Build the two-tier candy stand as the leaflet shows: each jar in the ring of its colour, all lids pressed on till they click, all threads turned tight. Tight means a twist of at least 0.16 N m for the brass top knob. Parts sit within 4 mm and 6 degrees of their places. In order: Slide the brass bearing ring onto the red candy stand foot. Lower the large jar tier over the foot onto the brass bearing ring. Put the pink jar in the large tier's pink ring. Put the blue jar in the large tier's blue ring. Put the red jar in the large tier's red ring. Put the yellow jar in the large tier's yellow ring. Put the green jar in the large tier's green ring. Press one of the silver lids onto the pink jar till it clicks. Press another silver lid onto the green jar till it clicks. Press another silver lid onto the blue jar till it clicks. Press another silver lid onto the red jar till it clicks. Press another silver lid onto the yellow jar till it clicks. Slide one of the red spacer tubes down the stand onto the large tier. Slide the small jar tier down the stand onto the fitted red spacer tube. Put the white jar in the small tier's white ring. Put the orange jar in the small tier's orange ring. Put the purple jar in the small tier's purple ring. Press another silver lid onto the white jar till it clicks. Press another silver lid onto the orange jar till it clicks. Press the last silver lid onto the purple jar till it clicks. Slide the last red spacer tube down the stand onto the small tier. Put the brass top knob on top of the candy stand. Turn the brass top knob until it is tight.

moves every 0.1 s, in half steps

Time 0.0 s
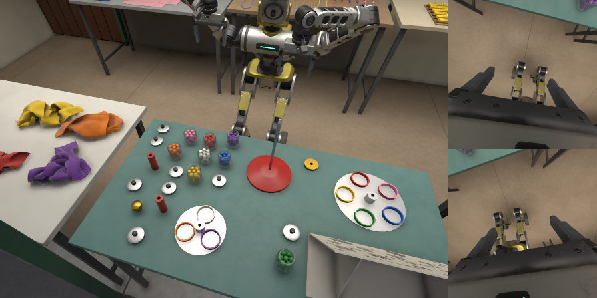C550 R486632512500600500405500530110e458601574 L572647477500600500405500531110e638605501

hold
L508502495
L522508488
L547516475
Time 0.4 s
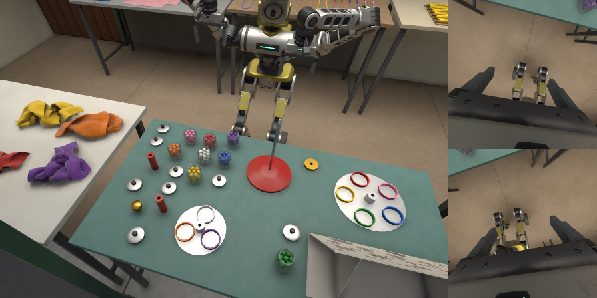C550 R486632512500600500405500530110e458601574 L575648475500600500405500531110e640606501

L569522463
L583524456e556534505
L588526454e556536509
L585526457e548536510
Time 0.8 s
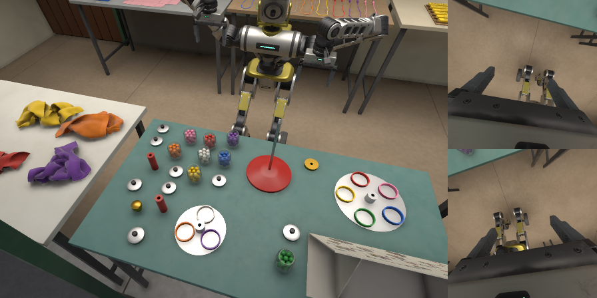C550 R486632512500600500405500530110e458601574 L592653465500600500405500531110e651614502

L575524460
L557516470
L539512480
L522506488
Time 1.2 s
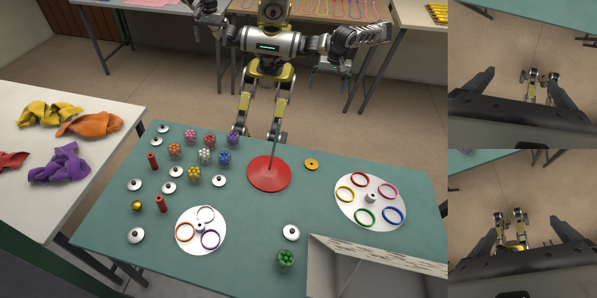C550 R486632512500600500405500530110e458601574 L604657459500600500405500531110e658620503

hold
L500500500
hold
hold
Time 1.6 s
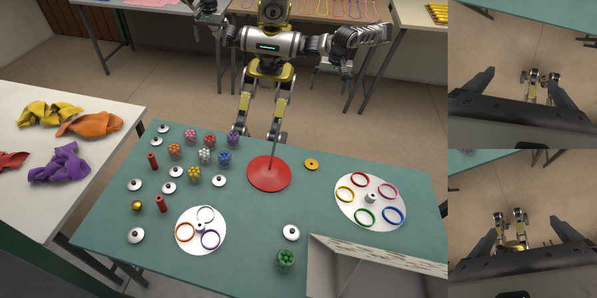C550 R486632512500600500405500530110e458601574 L604657459500600500405500530110e658620503

R500494500e500494500 L500494500e499492502
R500480500e500480500 L500480500e499478502
R500464500e500466500 L500464500e500464500
R500454500e501456498 L500454500e498456499
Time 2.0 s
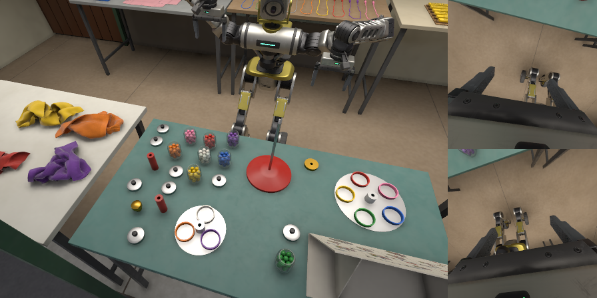C550 R486626512500600500405500530110e458597574 L604651459500600500405500530110e658616503

R500450500e503454499 L500450500e497454501
R500454500e501458498 L500454500e498456499
R500462500e497460501 L500462500e500460500
R500478500e496468502 L500478500e503470499
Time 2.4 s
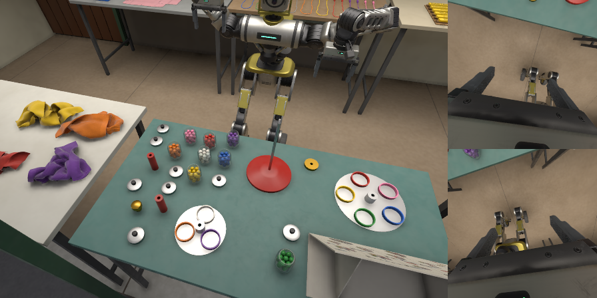C550 R486617512500600500405500530110e458588574 L604642459500600500405500531110e658607503

hold
hold
hold
hold
hold
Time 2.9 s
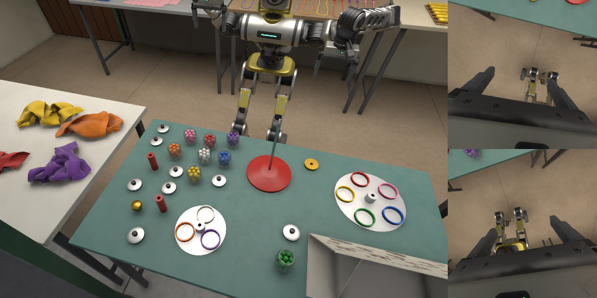C550 R486617512500600500405500530110e458586574 L604642459500600500405500530110e658605503

B504500498
B516500493
B531500486
B545499480
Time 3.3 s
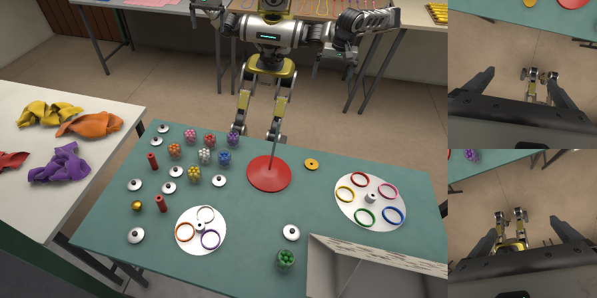C550 R483616508500600499405500532110e456586570 L600642453500600500405500532110e655605495

B553499477
L497500498 B553499476
L498500499 B547499478
B536499484
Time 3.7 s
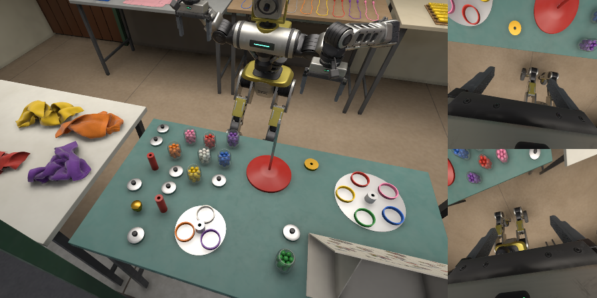C550 R471617493500600500408500539110e448586557 L583642429500600500408500539110e641605468

L502498504 B520500491
B509500498
B514500503
B530500507
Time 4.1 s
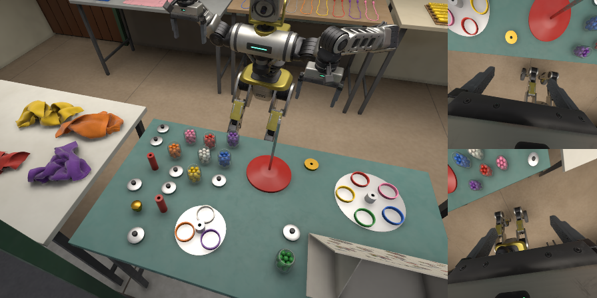C550 R467616488500600499408500540110e445586551 L579641423500600500408500540110e637605460

B545500509
B551500510
B550501510
B542501508
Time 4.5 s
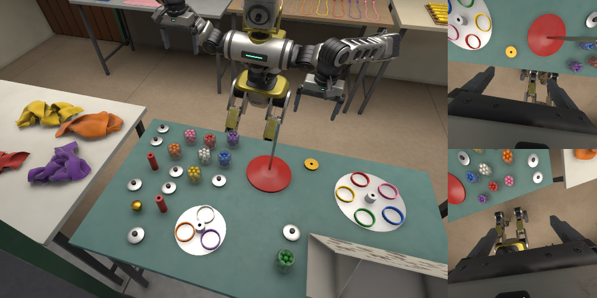C550 R461617466500600500407500537110e437586530 L574642404500600500407500537110e632605444

B528500505
B512500504
B511500511
B523501524
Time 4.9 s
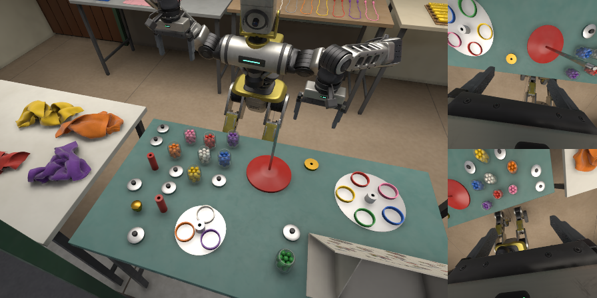C550 R459616457500600500406500535110e434586519 L574641398500600500406500535110e630605438

B540501538
L500504493 B550502546
B552502548
L502500501 B546502543
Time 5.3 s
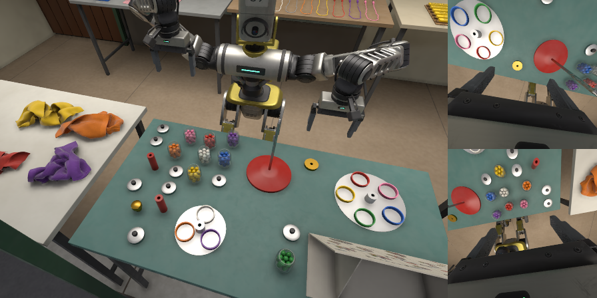C550 R461617428500600500403500523110e429586488 L583642384500600500403500523110e634605432

B534501532
B517500517
L498498503
hold
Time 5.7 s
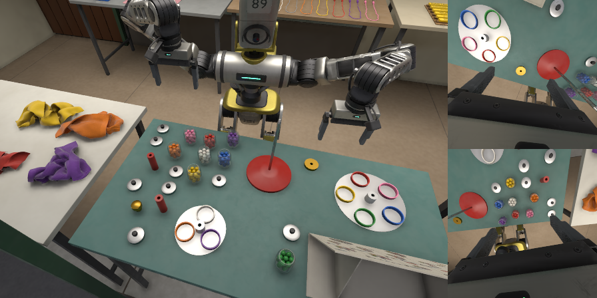C550 R464617414500600500401500517110e428586472 L588642378500600500401500517110e636605429

hold
hold
hold
hold
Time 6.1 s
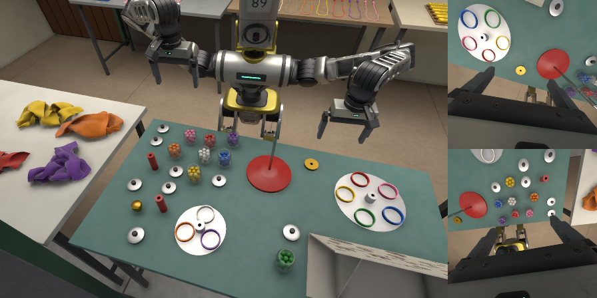C550 R464617415500600500402500517110e428586473 L588642378500600500402500517110e636605429

R500518507503500499466e486512496 L501510506504496500466
R499538513506502499500e474526493 L502524511510492499500
R498566522508504498500e464536496 L502544520517486496500
R497586531511504498500e456548495 L502556527523482498500
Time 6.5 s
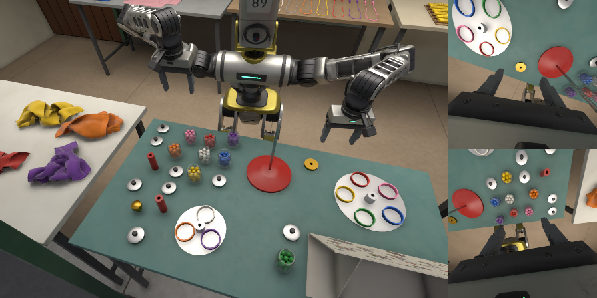C550 R464627419501600505402500519076e423591472 L588649382501600509400500510076e636606428

R496598536514506497500 L504564531526480500500
R495602537515506498500 L504568531529478499500
R495604537515506498500 L503568533529476499500
R497604538515506495500 L500566533528476501500
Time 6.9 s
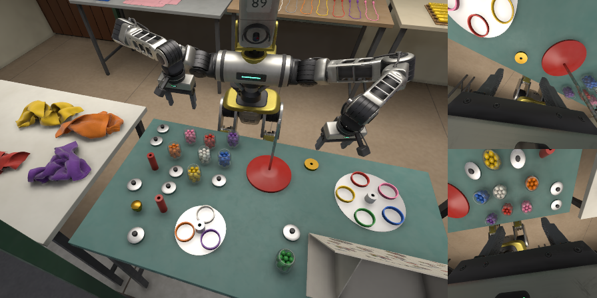C550 R463649427503599515403500523076e414601472 L589663388498596529400500493076e638612426

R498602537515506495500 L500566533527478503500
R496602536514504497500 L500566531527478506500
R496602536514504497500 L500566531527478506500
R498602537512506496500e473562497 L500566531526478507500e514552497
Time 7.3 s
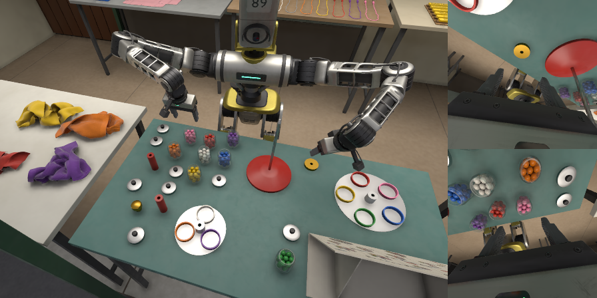C550 R462672435507596526404500527076e408612471 L589677395489587547403500477076e640619424

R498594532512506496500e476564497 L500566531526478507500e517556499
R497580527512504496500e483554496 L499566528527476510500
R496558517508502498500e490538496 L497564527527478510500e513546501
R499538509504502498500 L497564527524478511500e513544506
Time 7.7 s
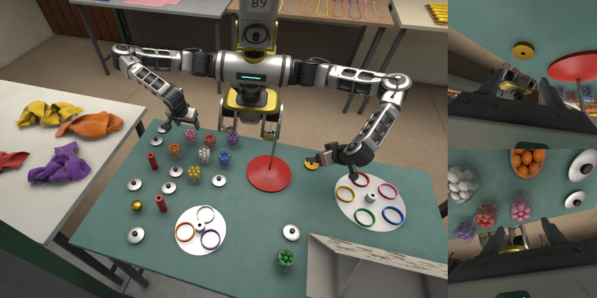C550 R462687440510594532404500530076e404624471 L588692401474575561408500461076e644630424

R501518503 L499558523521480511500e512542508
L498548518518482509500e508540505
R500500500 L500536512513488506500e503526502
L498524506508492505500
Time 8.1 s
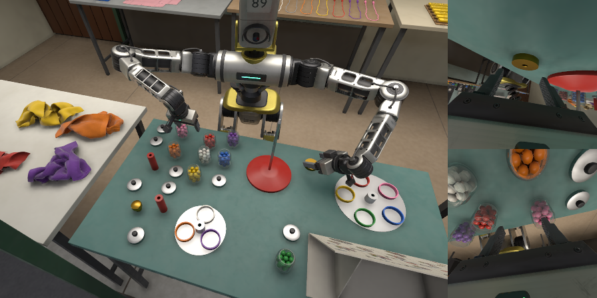C550 R462689440511594532405501530076e404625471 L588701405462565566413500450076e645638425

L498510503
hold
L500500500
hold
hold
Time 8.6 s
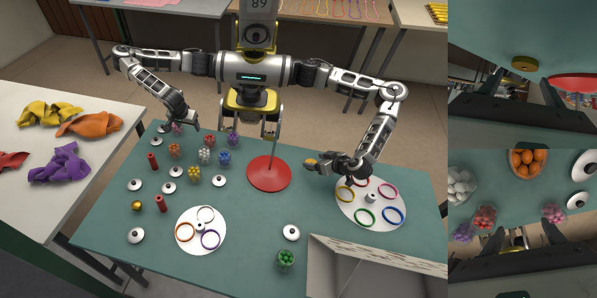C550 R462689440511594532405501530076e404625471 L588702405461564566414500449076e645639425

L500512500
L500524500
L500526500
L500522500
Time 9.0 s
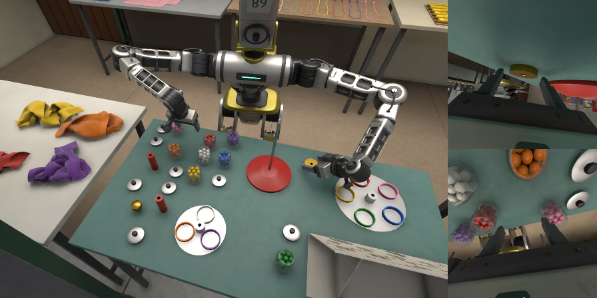C550 R462689440511594532405501530076e404625471 L588706405461564566414500449076e644640424

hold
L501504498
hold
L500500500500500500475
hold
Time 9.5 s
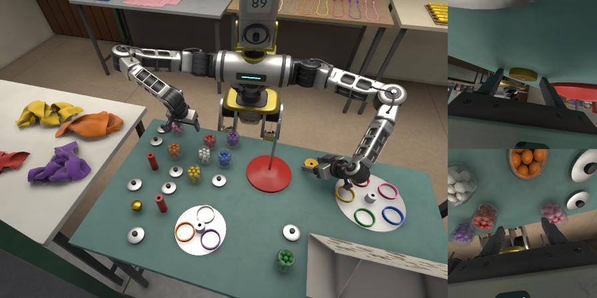C550 R462689440511594532405501530076e404625471 L588707405461565566414500449076e644640424

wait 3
L500500500500500500494
hold
hold
R492498509504504500500 L498480499
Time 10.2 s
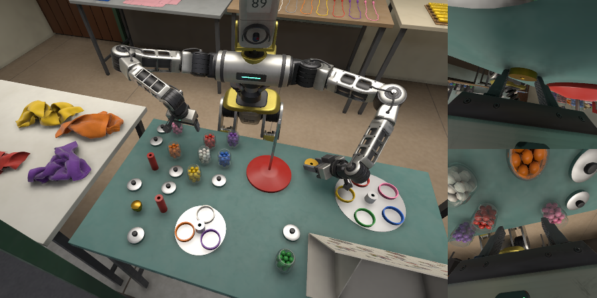C550 R462689440511594533405500530076e404625471 L588707405461564566414500449055e644640424

R481494519507508500500 L496458500500498500500
R465492532512516496500 L485428498500496500500
R456492543516520494500 L477406495502494501500
R453494544516520494500 L471394493502494501500e501472506
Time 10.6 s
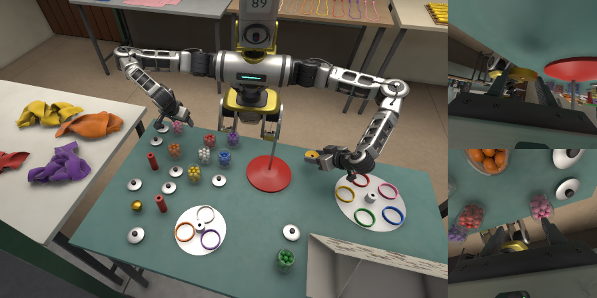C550 R454687448518590540409500542076e401632481 L585691404459564565416500447055e646637426

R458496540513518494500 L471392493500494500500e500468504
R472504529509512496500 L469392492500494500500e496468500
R484510518508508498500 L467392493502494501500e492468495
L467392493502494501500e488466492
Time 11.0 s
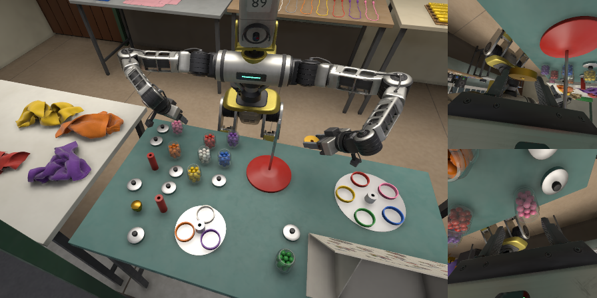C550 R449688453525586544413500549076e400639492 L578667403456564563418500443055e645630427

L465392492500492500500e485464490
L465392492500492500500e481464488
L463394491502494501500e474460481
L457398489502494501500e470456481
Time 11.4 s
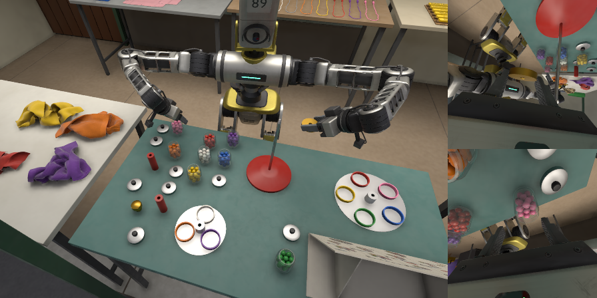C550 R449688453524586544413499549076e400639492 L570644401453564561421500439055e641622424

L448402488500494500500e463454476
L433414486500492500500e453454473
L419432482499492502500e445456467
L413464480501494503500e445466467
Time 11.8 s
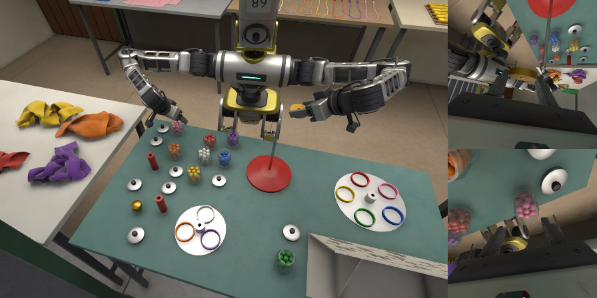C550 R449688453524586544413499549076e400639492 L555628398450565558424500435055e631612418

L417492481502494501500
L439512485
L463516491
L486510496499498502500
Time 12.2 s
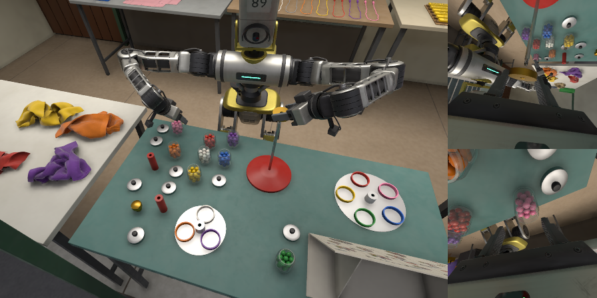C550 R449688453524586544413499549076e400639492 L543630395449564557426501433055e623610413

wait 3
L500500500
hold
hold
L500502500
L499506502
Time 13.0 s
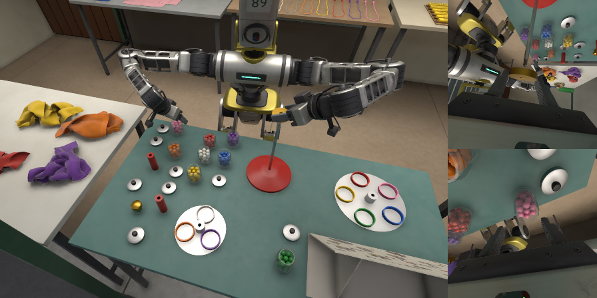C550 R449688453524586544413499549076e400639492 L543630395448564557426500433055e623610413

L499510502
L500512500
L500510500
L500510500
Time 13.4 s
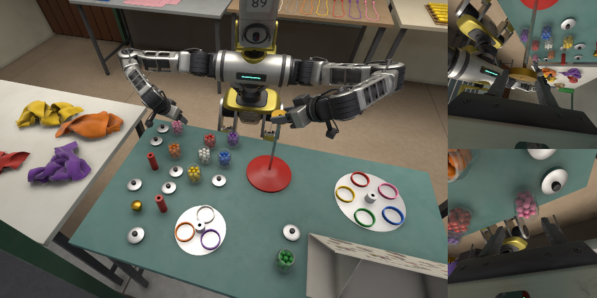C550 R449688453524586544413499549076e400639492 L543632395448564557426500433055e623611412

L502510501
L502512501
L500510500
L501510498
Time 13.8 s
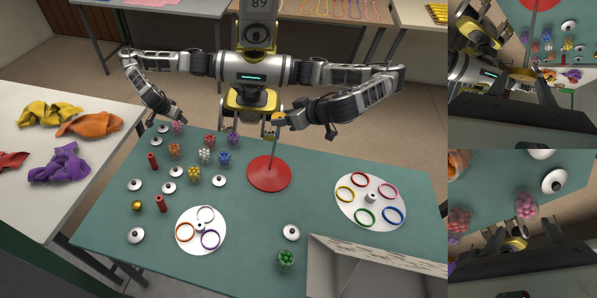C550 R449688453524586544413499549076e400639492 L543635395448564557426500433055e624612412

L501510498
L500510500
L499510502
L500508500
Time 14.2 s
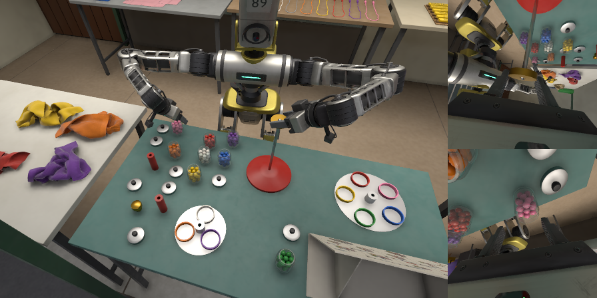C550 R449688453524586544413499549076e400639492 L543637395448564557426500432055e625613412

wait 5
L499498502
hold
hold
L501514503e500500500
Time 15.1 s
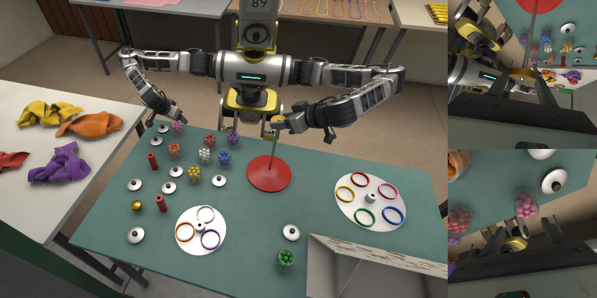C550 R449688453524586544413499549076e400639492 L543638395448564557426500433055e625613412

L501534503e504506500
L501560503e509522496
L502580501e509528494
L502590501
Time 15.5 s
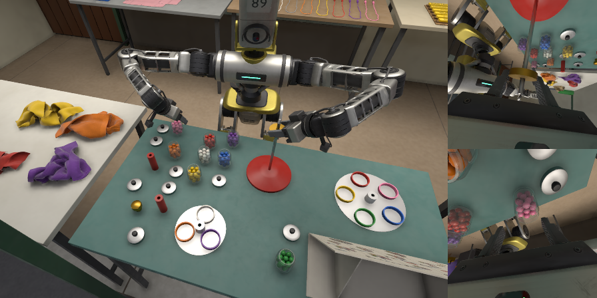C550 R449688453524586544413499549076e400639492 L543649395448564557426500433055e626617412

L502592501
L502594501
L502594501e500534488
L502594501e498530489
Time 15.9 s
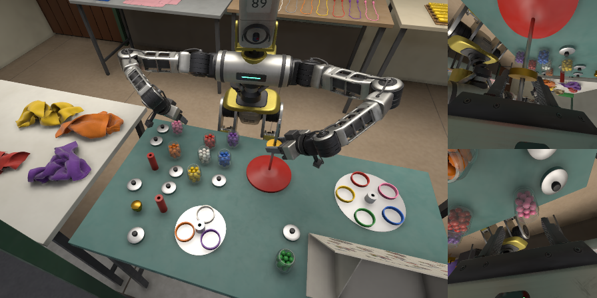C550 R449688453524587544413499549076e400639492 L543669395448564557426500432055e627624410

L502594501e494532487
L502594501e492538486
L502590501e491534487
L502580501
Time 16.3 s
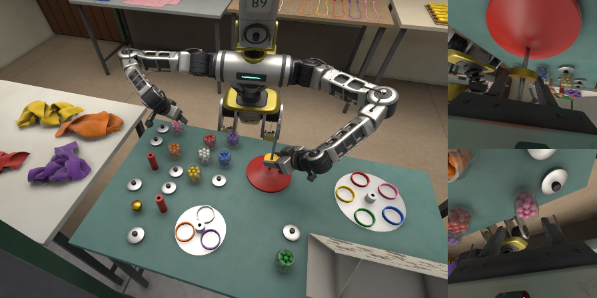C550 R449688453524586544413499549076e400639492 L543689395448564557426500432055e626632407

L502566501
L502546501
L502530501
L502516501
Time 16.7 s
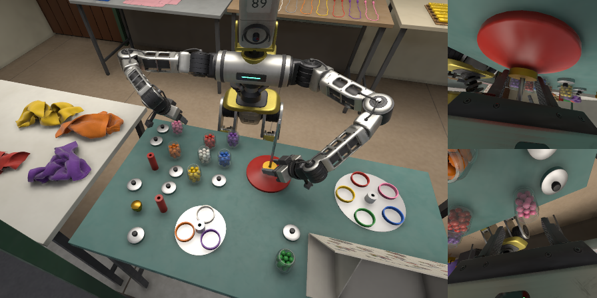C550 R449688453524586544413499549076e400639492 L543699395448564557426500433055e624637405

hold
hold
L502502501501500498513
hold
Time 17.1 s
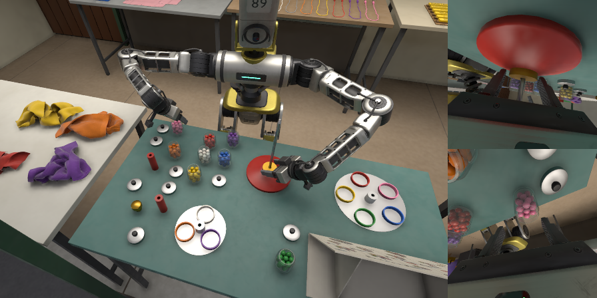C550 R449688453524586544413499549076e400639492 L543700396448564557426500433068e624637405

hold
hold
R499500502500502500500 L501498498
R495496504500508500500 L508486491
R494494506498514499500 L516472482
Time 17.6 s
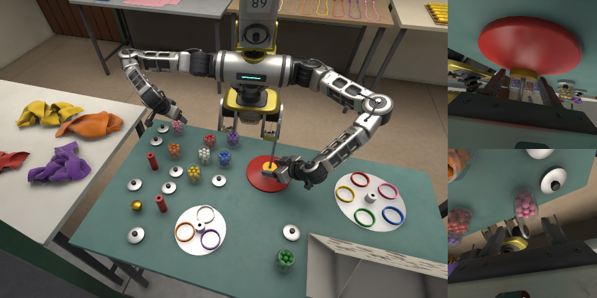C550 R449688453525586543414499551076e400640493 L544699395448564557426500433068e624637405

R489494510498520499500 L525456471
R487498513500524500500 L534448465500498500500
R490504508500522500500 L548460466500486500500e528482523
R495508504500514500500e502506520 L562476470500474500500
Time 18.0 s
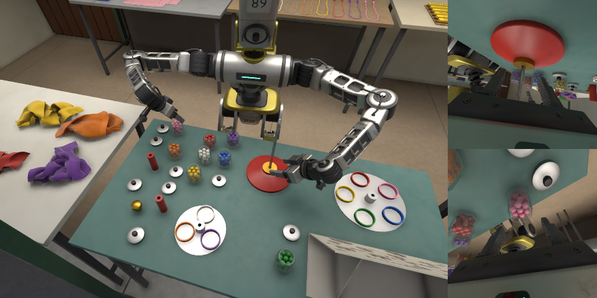C550 R446687455532587538423500564076e401646501 L551690388446564554429500429068e628633408

L575490472500466500500
R500502500500502500500 L581498473500464500500
L584504473500464500500
L585506474500462500490
